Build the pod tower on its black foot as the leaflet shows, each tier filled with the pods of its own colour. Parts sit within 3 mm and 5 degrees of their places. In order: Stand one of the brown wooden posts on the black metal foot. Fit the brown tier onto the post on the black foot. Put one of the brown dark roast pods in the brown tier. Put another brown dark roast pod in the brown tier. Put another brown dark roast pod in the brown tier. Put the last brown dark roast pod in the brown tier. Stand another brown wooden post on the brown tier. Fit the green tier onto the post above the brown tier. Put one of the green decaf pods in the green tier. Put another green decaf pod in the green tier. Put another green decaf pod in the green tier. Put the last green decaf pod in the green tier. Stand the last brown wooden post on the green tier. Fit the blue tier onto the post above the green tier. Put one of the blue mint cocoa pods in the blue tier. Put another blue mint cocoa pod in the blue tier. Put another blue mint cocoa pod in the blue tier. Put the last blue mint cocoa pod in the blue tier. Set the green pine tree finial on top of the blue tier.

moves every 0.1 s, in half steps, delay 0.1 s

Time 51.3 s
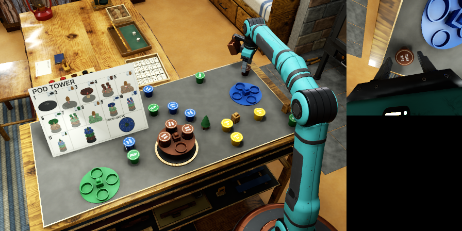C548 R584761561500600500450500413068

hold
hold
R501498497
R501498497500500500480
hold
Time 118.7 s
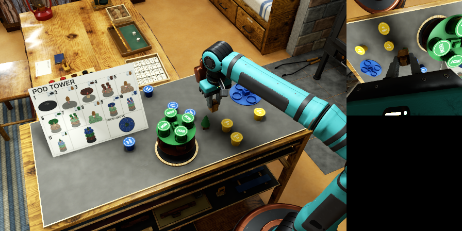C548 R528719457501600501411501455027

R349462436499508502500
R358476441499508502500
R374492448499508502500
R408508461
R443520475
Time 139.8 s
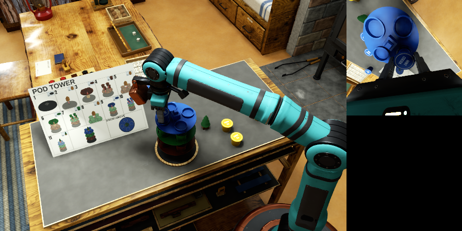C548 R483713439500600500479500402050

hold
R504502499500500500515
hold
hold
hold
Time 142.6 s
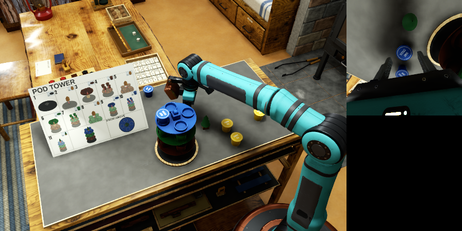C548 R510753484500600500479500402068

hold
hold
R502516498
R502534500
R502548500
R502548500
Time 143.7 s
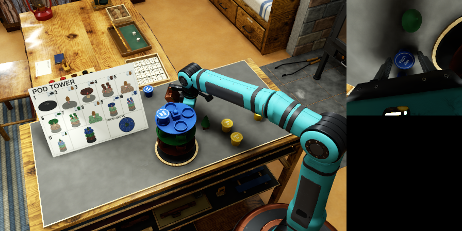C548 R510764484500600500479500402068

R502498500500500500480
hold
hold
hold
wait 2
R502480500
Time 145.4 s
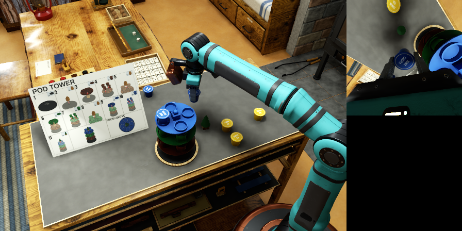C548 R514719474500600500479500402050

R478402396
R465444385
R462480390
R470508416
R480520445
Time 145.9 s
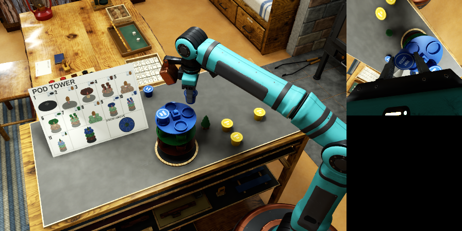C548 R508705453500600501479501402050

R492518473
hold
R501502496
hold
hold
R502512498
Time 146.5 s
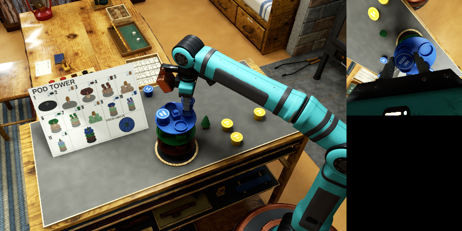C548 R506708448500600500479500402050

R503524497
R503532497
R504530499
R502522500
R502514500
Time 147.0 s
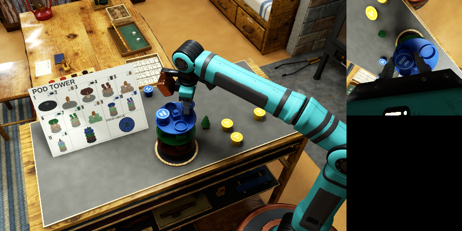C548 R506713448500600500479500402050

hold
R502502498500500502515
hold
hold
hold
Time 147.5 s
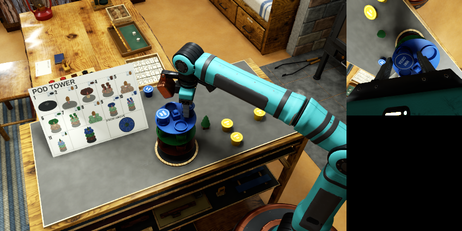C548 R506714448500600500479500402065

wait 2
R504482499
R502466502
R498448509500502500500
R491442524500504500500
R478452558500510500500
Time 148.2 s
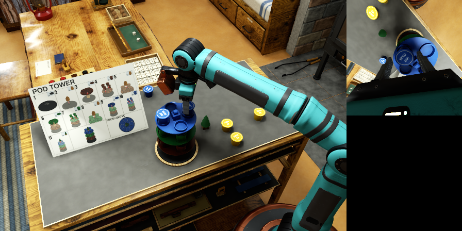C548 R506709449500600500478500402065

R465472592500516500503
R458508619500522500500
R457540629500524500500
R466574625500524500500
R473596615500522500503
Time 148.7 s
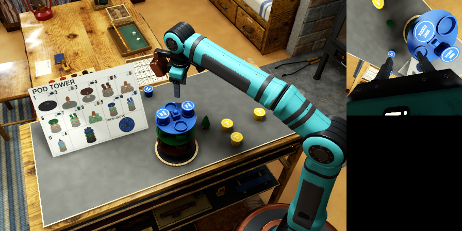C548 R498708469500600500467500406065

R477614598502522499500
R479626586502522499500
R479636575502522499500
R481638567500522500500
R484630556501520502500
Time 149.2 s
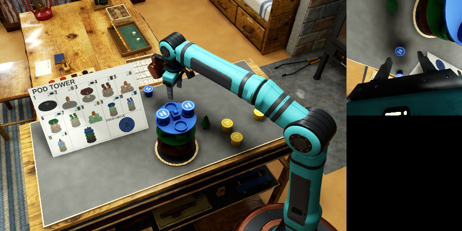C548 R493733488500600500452500412068

R488614544501516502500
R493586527
R498558515
R500532507
R501512502
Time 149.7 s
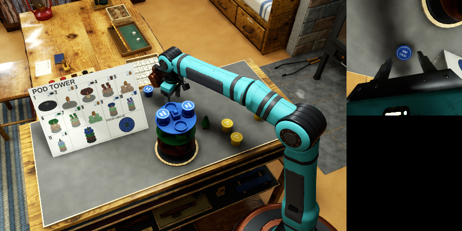C548 R491753496500600500445500417068

hold
hold
hold
R502516499
R502534499
R502548499
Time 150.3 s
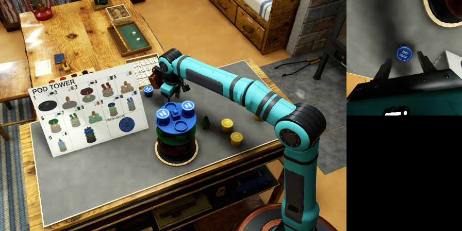C548 R491755496500600500445500417068

R503546501
R503536501
R504524499
R502512499
hold
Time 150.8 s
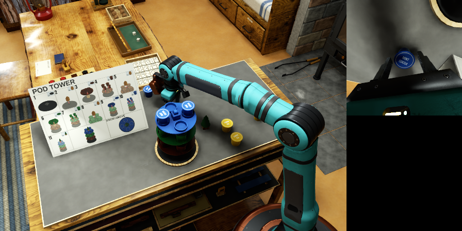C548 R491764496500600500445500417068

hold
R502498499500500500480
hold
hold
hold
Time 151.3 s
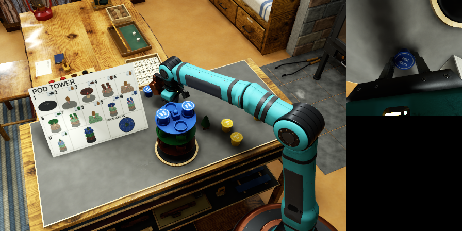C548 R491764496500600500445500417050

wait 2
R502478499
R502456496500502500500
R503414486500506500500
R503380472500510500500
R505354453500516500500
R505342441500522500500
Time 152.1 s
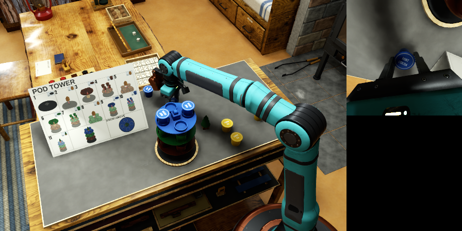C548 R491754494500600500443500418050

R504338435500524500500
R505338428500526500500
R505342425500526500500
R507346415500526500500
R510360398500526500500
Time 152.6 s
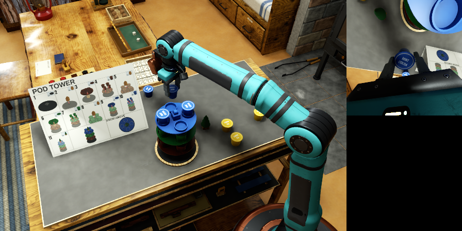C548 R491719480500600500429500430050

R514378378500526500500
R520406360500526500500
R528428347500526500500
R533460344500526500500
R536488349498524499500
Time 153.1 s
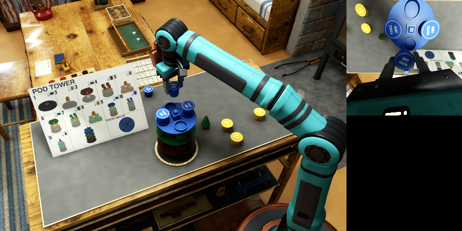C548 R494699457500600501418500443050

R533524376497520501500
R525554408497516501500
R516564447497512501500
R510556473
R505534489
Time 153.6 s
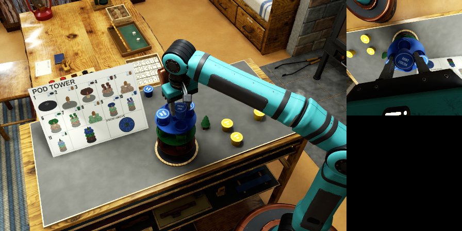C548 R499703433500600500411500455050

hold
R504504497
hold
hold
hold
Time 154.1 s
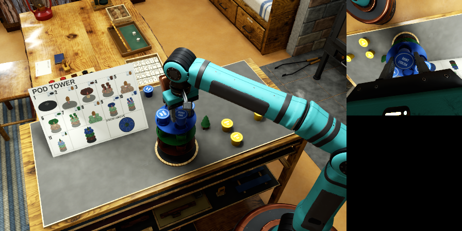C548 R500708432500600500410500456050

R503510499
R503524499
R503532499
R503530499
R503522499
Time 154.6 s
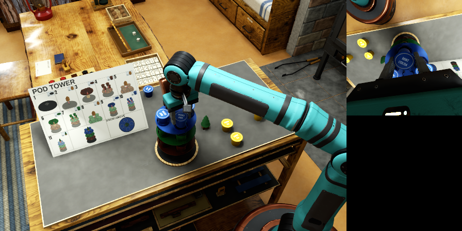C548 R499712432500600500410500456050

R503512499
hold
R503502499502500501515
hold
hold
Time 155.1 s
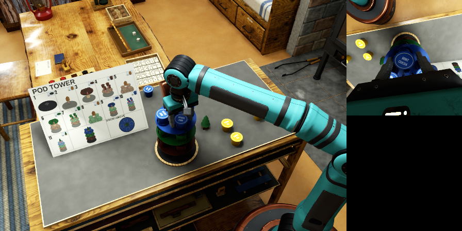C548 R500714432500600500410500456065

R503498499500500500500
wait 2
R503480499
R502462501
R497444514
R491438536
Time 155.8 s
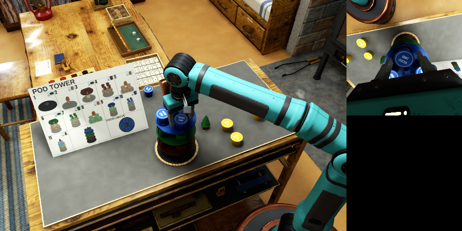C548 R499710433500600500410500456065

R480452577
R467472615500500500503
R457504644
R454530656
R453552653
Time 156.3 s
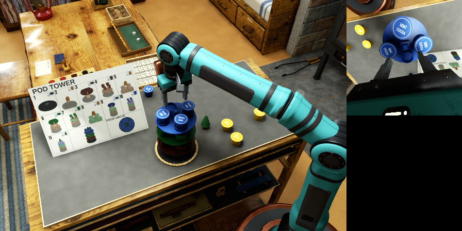C548 R493705451500600500410500456068

R455568649
R455578645
R455584645
R456586643
R454586642
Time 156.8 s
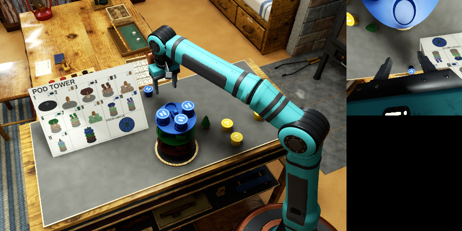C548 R482721484500600500410500456068

R454586642
R450586641
R443588637
R436588629
R431588607
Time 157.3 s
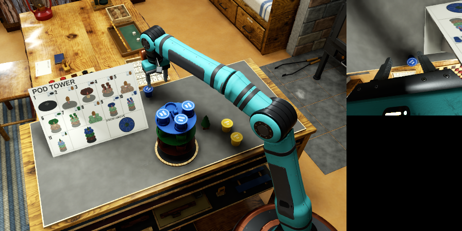C548 R471739513500600500410500456068

R432584582
R447570552
R468554529
R486532511
hold
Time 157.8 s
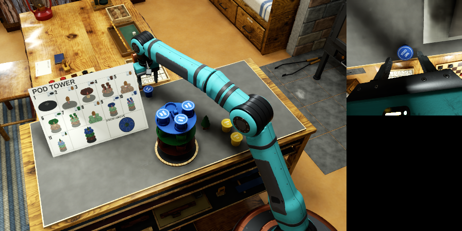C548 R461753524500600500410500456068

hold
hold
hold
hold
R503516499
R503534499
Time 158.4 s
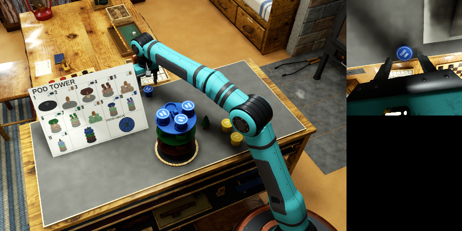C548 R461754524500600500410500456068

R503546499
R503544499
R503534499
R503524499
hold
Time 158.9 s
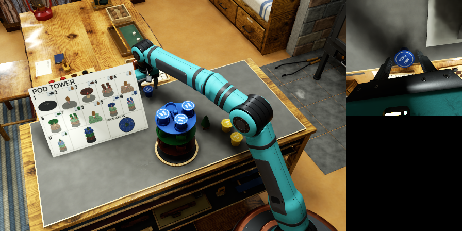C548 R461763524500600500410500456068

hold
hold
R503496499500500500480
hold
hold
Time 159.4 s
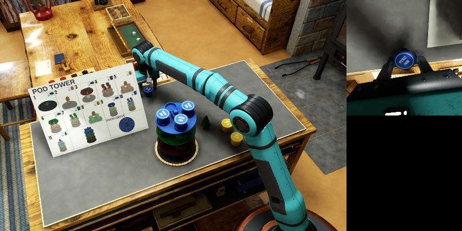C548 R461764524500600500410500456050

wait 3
R503480499
R506458496
R525424481
R546400461
R567384433
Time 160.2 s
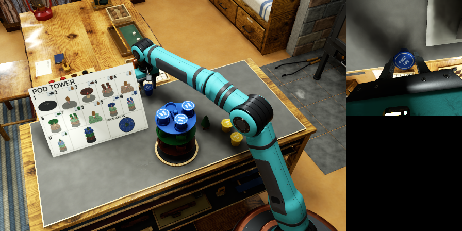C548 R461759524500600500410500456050

R575380412
R570382394
R561384383
R552386374
R544386370
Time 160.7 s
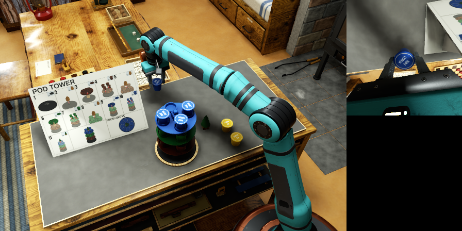C548 R474736506500600500410500456050

R543388369
R542388367
R542396362
R544406359
R543430363
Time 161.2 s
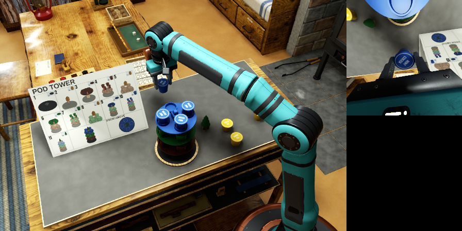C548 R483714480500600501410500456050

R541458373
R532488404
R521508439
R511514470
hold
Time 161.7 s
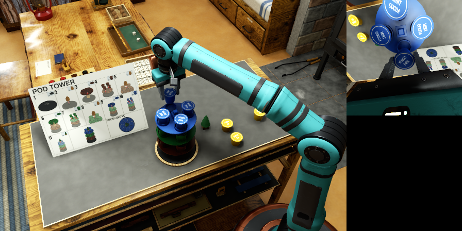C548 R490706456500600501410500456050

hold
hold
hold
R503510499
R503524499
R503532499
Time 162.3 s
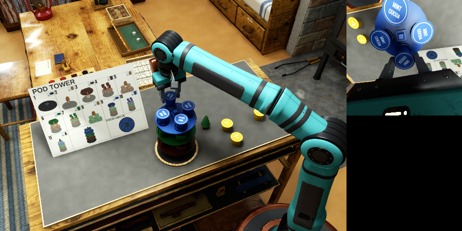C548 R490708455500600500410500456050

R503530499
R503520499
R503512499
hold
R503502499500500500515
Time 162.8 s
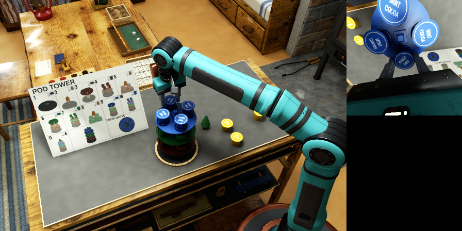C548 R490714455500600500410500456050

hold
hold
hold
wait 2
R503480499
R504462500
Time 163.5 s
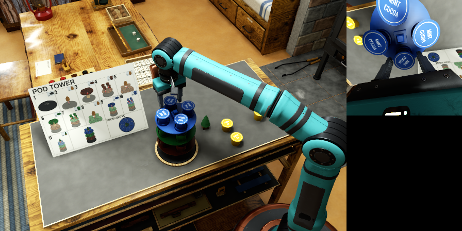C548 R490714455500600500410500456065

R514444507498502499500
R531440518496504498500
R564450538490508497500
R595472557485512495483
R612512568481516493500
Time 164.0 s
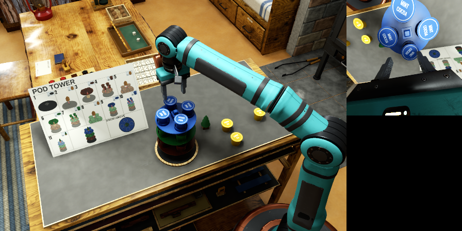C548 R495705459501600497409500458064

R612552568480518491500
R598592561478518491500
R586616553478518491500
R575632546479518492500
R568636542479518493500
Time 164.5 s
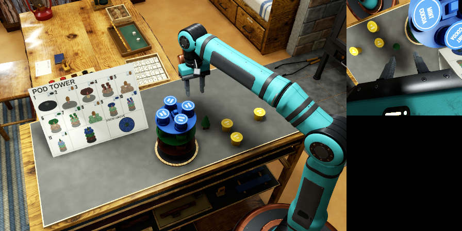C548 R515719472505598481405499470048

R560630531483516495500
R550618522485512494500
R535592509491508496500
R520564501
R511534496
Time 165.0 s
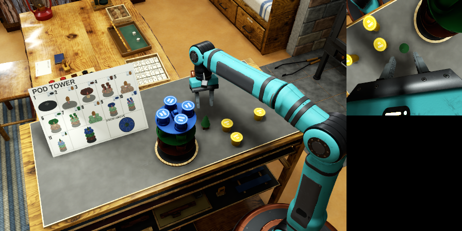C548 R525743477507595470402500479048

hold
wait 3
R500498498
hold
R498498498
hold
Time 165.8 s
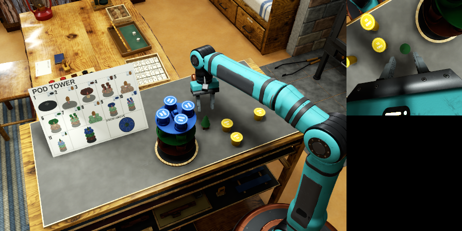C548 R526746477507595470402500479048

hold
hold
hold
R501510494500502502500
R502524490500504502500
R503540484500504500500
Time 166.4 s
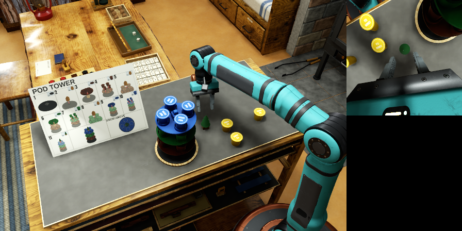C548 R526748476506595470402500480048

R506550483500504500500
R506558481
R506560479
R504552480
R503540484
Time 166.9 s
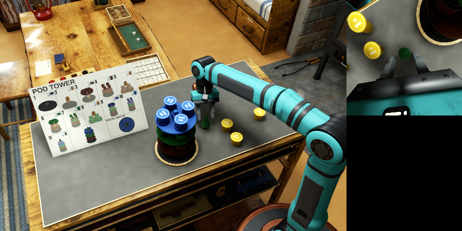C548 R527758473506595469402500482048

R504524491
R503512494
hold
hold
hold
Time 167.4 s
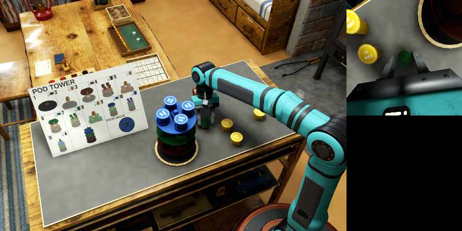C548 R527763472505595469402500482048

R500498500500500500478
hold
hold
R502500498
hold
R502500498500500500494
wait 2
R500484502
R499462508500502500500
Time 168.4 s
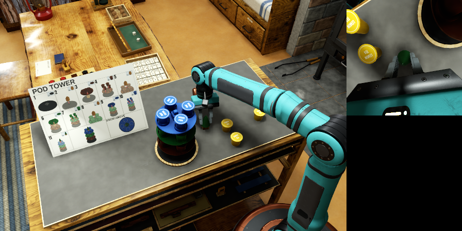C548 R527763472506595469402500482031

R490426510500512500500
R480394509500524500500
R467372501500540500500
R459364492500552500500
R453362486500560500500
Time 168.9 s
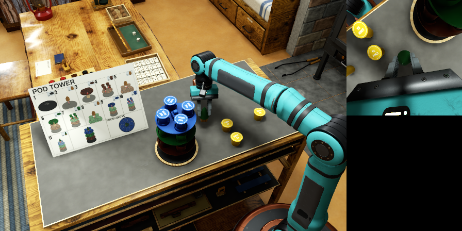C548 R524748473502595469400500493031

R452364482500562500500
R450364482500564500500
R450364480500564500500
R448366477500566500500
R446370469498566501500
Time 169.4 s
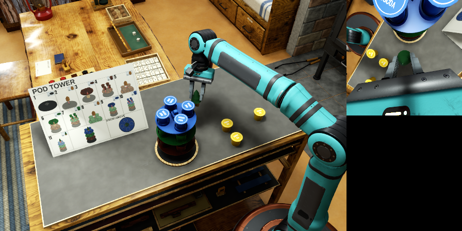C548 R514721471490595472406500535031

R443380456499566503500
R442392439499566503500
R444412417501566502500
R446434398500564500500
R454460394499560501500
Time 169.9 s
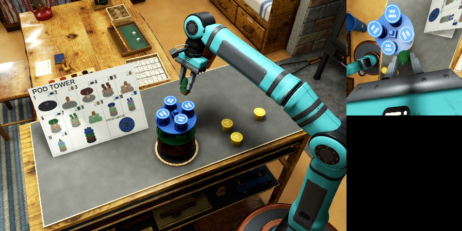C548 R502698462478595479432500573031

R461482404499552502500
R474504429499538502500
R485516456499522502500
R495516478
R500510491500504500500
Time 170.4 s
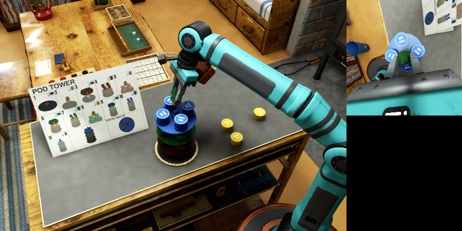C548 R495694444472595488460500592031

R502502496
hold
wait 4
R504498500
hold
hold
